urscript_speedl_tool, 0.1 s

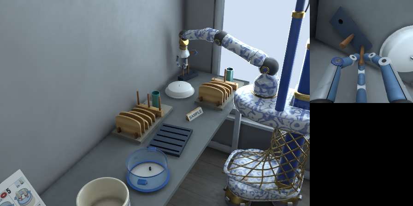R 159 1018 2100, -3 100 7, -53 4 -85, 10, tips 0 -12 147, 11 7 147, -11 7 147. Base. Camera 1133, -3 54 84, 100 5 0

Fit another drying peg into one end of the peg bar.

speedl(in_tool([0.000, 0.000, 0.000, 0.00, 0.00, 0.00]), a=5)
rq_move(255)
set_thumb([0.000, 0.024, -0.011])
set_index([-0.034, -0.023, -0.015])
set_middle([0.038, -0.019, -0.015])
set_base([0.000, 0.000, 0.00])
